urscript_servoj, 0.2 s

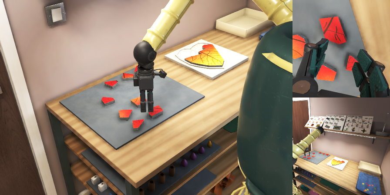R joints 124 8 51 114 -65 -50 37, 581 110 85, 0 0 -100, -74 67 0, 62. Torso joints 595. Base. Camera -217 861 855, 60 -57 -56, -70 -71 -3
servoj([2.1632, 0.1349, 0.8963, 1.9836, -1.1374, -0.8725, 0.6503])
rq_move(115)
set_torso([0.595])
set_base([0.000, 0.000, 0.0000])

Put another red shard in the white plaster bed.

servoj([2.1285, 0.0629, 0.9362, 1.9464, -1.1497, -0.8746, 0.6188])
set_base([0.000, 0.000, -0.0003])
